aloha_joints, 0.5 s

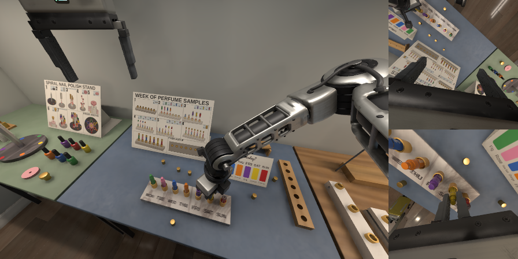R joints 99 29 -126 124 -102 60 63, 314 -106 91, 0 0 -100, 53 -85 0, 15. L joints 128 29 -96 83 -58 106 -124, 431 130 462, 0 0 -100, 0 100 0, 110. Torso joints 444. Base. Camera 124 -13 547, 76 -12 -64, -16 -99 0
[2.228, 0.505, -1.677, 1.441, -1.020, 1.852, -2.157, 1.00, 1.726, 0.513, -2.191, 2.159, -1.773, 1.045, 1.096, 0.13, 0.444, 0.000, 0.000, 0.000]

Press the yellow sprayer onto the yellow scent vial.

[2.228, 0.505, -1.677, 1.441, -1.020, 1.852, -2.157, 1.00, 1.723, 0.516, -2.194, 2.160, -1.782, 1.042, 1.098, 0.29, 0.444, 0.000, 0.000, 0.000]
